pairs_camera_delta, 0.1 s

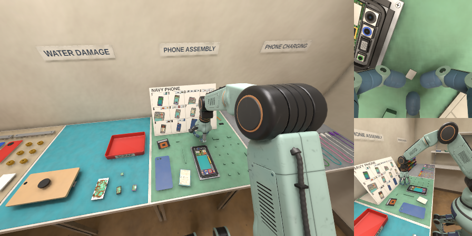R 146 124 724, 0 77 64, -7 -64 77, 20, tips 0 -18 132, 16 9 133, -16 9 133. Base. Camera 576, 0 -77 -64

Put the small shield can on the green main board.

position x=+0 y=+3 z=+3 rotation rx=+0.0 ry=+0.0 rz=+0.0 thumb thumb_x=+0 thumb_y=+0 thumb_z=+1 index index_x=+0 index_y=+0 index_z=+0 middle middle_x=+0 middle_y=+0 middle_z=+0 | base forward=+0 left=+0 turn_left=+0.0
